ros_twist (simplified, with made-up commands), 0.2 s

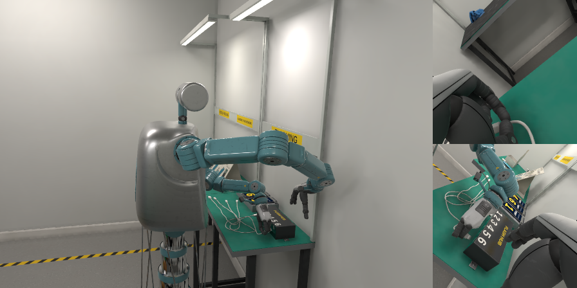R 492 -230 211, 0 12 -99, 1 99 12, 96, tips 15 -12 123, 21 106 124, 4 106 125. L 410 -69 21, 0 -8 -100, -10 99 -8, 0, tips 17 -39 106, 19 -52 109, 7 -45 63. Base. Camera -129 -1305 706, 23 95 -19, 97 -23 2

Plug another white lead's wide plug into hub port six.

right_twist: {linear: {x: 0.000, y: 0.000, z: 0.000}, angular: {x: 0.00, y: 0.00, z: 0.00}}
right_gripper: {position: 0.096}
right_thumb: {thumb_x: 0.000, thumb_y: 0.000, thumb_z: 0.000}
right_index: {index_x: 0.000, index_y: 0.000, index_z: 0.000}
right_middle: {middle_x: 0.000, middle_y: 0.000, middle_z: 0.000}
left_twist: {linear: {x: -0.074, y: -0.001, z: -0.020}, angular: {x: 0.22, y: -0.04, z: -0.22}}
left_gripper: {position: 0.000}
left_thumb: {thumb_x: 0.000, thumb_y: 0.000, thumb_z: 0.000}
left_index: {index_x: 0.000, index_y: 0.000, index_z: 0.000}
left_middle: {middle_x: 0.000, middle_y: 0.000, middle_z: 0.000}
cmd_vel: {linear: {x: 0.000, y: 0.000}, angular: {z: 0.00}}
